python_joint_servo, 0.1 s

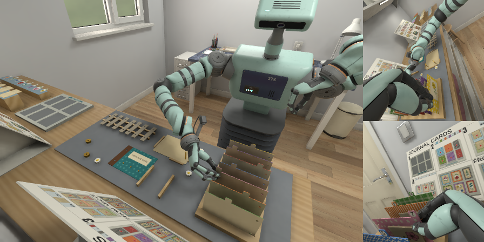R joints 72 53 -59 93 -117 17 -99, 639 -26 919, 0 94 -35, 100 0 1, 1, tips 13 30 104, 18 43 105, 4 44 105. L joints -5 134 47 128 148 -49 12, 383 126 1052, 0 0 -100, -54 84 0, 0, tips 12 -34 104, 18 -42 105, 4 -41 105. Torso joints 152. Base. Camera 979 37 1345, -72 -38 -58, -48 88 2
right.servo_j([1.257, 0.929, -1.025, 1.631, -2.034, 0.291, -1.733])
right.gripper.move(0.001)
right.move_thumb(0.013, 0.030, 0.104)
right.move_index(0.018, 0.043, 0.105)
right.move_middle(0.004, 0.044, 0.105)
left.servo_j([-0.080, 2.336, 0.819, 2.226, 2.585, -0.862, 0.218])
left.gripper.move(0.000)
left.move_thumb(0.012, -0.034, 0.104)
left.move_index(0.018, -0.042, 0.105)
left.move_middle(0.004, -0.041, 0.105)
torso.move(0.152)
base.move(0.000, 0.000, 0.000)

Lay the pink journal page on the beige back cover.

right.gripper.move(0.000)
right.move_thumb(0.013, 0.034, 0.104)
right.move_index(0.018, 0.042, 0.106)
right.move_middle(0.004, 0.042, 0.105)
left.move_thumb(0.012, -0.037, 0.103)
left.move_index(0.018, -0.039, 0.104)
left.move_middle(0.004, -0.040, 0.104)
